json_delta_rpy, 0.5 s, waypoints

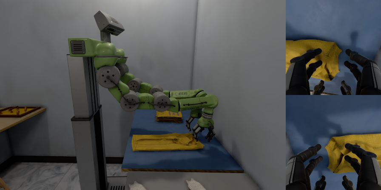R 633 -110 66, -9 7 -99, -100 0 9, 61, tips 18 -39 146, 18 38 147, -18 39 146, -18 -38 146. L 634 19 66, -10 -7 -99, 100 0 -10, 61, tips 18 39 147, 18 -39 147, -18 -39 146, -18 39 147. Base. Camera 244 -939 563, 1 97 -24, 100 -2 -1

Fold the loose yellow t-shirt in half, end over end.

{"right": {"position": {"x": -7.2, "y": -0.8, "z": -49.0}, "rotation": {"roll": 0.0, "pitch": 1.5, "yaw": -0.4}, "thumb": {"thumb_x": 0.0, "thumb_y": -0.2, "thumb_z": 0.0}, "index": {"index_x": 0.0, "index_y": 0.4, "index_z": 0.0}, "middle": {"middle_x": 0.0, "middle_y": 0.6, "middle_z": 0.0}, "ring": {"ring_x": 0.0, "ring_y": -0.4, "ring_z": 0.0}}, "left": {"position": {"x": -6.2, "y": -2.0, "z": -45.8}, "rotation": {"roll": 0.3, "pitch": 1.5, "yaw": 0.0}, "thumb": {"thumb_x": 0.0, "thumb_y": 0.2, "thumb_z": 0.0}, "index": {"index_x": 0.0, "index_y": -0.4, "index_z": 0.0}, "middle": {"middle_x": 0.0, "middle_y": -0.4, "middle_z": 0.0}, "ring": {"ring_x": 0.0, "ring_y": 0.4, "ring_z": 0.0}}, "base": {"forward": 0.2, "left": 0.0, "turn_left": 0.0}}
